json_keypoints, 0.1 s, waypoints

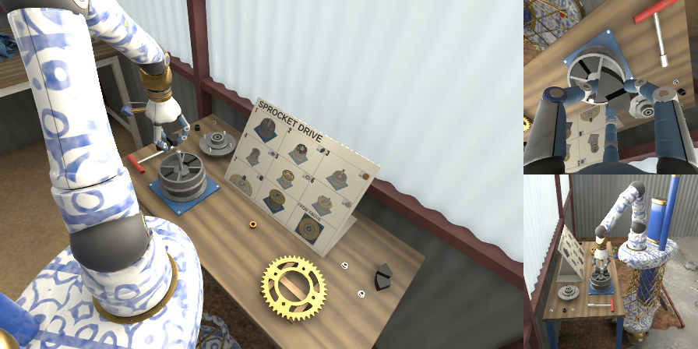R 475 89 177, 0 0 -100, 100 -8 0, 42, tips 0 -28 146, 26 15 146, -24 15 146. Base. Camera -161 -244 756, 69 5 -72, 15 -99 7
{"arm": {"points": [474.6, 89.4, 297.0, 444.3, 91.9, 176.9, 505.7, 86.9, 177.1], "thumb": [0.0, -28.3, 146.1], "index": [25.9, 14.9, 146.1], "middle": [-24.2, 14.5, 146.1]}, "base": [0.0, 0.0, 0.000]}

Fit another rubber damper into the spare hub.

{"arm": {"points": [473.2, 87.1, 294.0, 451.6, 90.7, 173.6, 498.5, 86.1, 174.3], "thumb": [0.0, -24.1, 144.8], "index": [19.7, 11.5, 143.9], "middle": [-17.8, 11.9, 144.1]}, "base": [0.4, 0.2, 0.000]}
